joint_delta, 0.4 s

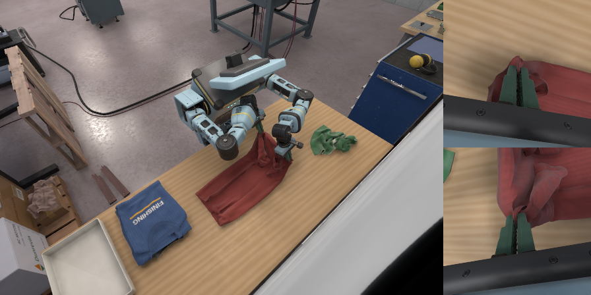R joints 120 9 -82 133 -108 98 -60, 330 31 211, 41 18 -89, 8 -98 -16, 4. L joints 115 9 -83 86 68 -103 77, 555 22 187, 31 19 -93, 8 -98 -18, 4. Torso joints 414. Base. Camera 880 -672 1207, -48 36 -80, 63 78 -3

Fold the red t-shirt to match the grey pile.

R532537517532525487498499 L558454462461533508520498 T503 B500500500
